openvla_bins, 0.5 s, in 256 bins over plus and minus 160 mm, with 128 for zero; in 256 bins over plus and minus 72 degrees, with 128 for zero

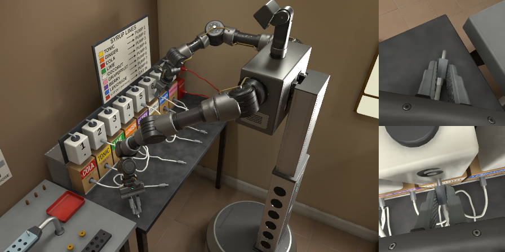R -180 -178 1933, -42 56 71, 47 -54 70, 16. L -240 386 1566, 21 98 6, -93 22 -30, 17. Camera 1295, 1 -78 -62

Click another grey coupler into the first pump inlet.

119 125 132 128 128 128 0 128 128 128 128 128 128 0
